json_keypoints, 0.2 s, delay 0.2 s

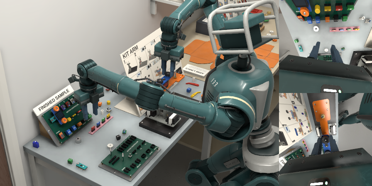R 316 -14 1048, 0 1 -100, -97 24 0, 24. L 587 188 931, 1 -1 -100, -57 -82 0, 37. Base. Camera 60 1492 1935, 20 -81 -54, -97 -24 0
{"right": {"points": [315.9, -14.8, 1167.8, 337.1, -19.6, 1047.7, 294.0, -8.8, 1047.9]}, "left": {"points": [586.6, 188.8, 1051.1, 571.2, 164.4, 931.2, 603.3, 211.0, 930.9]}, "base": [0.0, 0.0, 0.000]}

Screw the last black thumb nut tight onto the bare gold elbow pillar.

{"right": {"points": [317.7, -16.1, 1167.8, 325.4, -30.5, 1047.7, 310.1, -0.6, 1047.8]}, "left": {"points": [587.0, 188.7, 1051.0, 571.6, 164.3, 931.1, 603.7, 210.9, 930.9]}, "base": [0.2, -0.1, 0.000]}
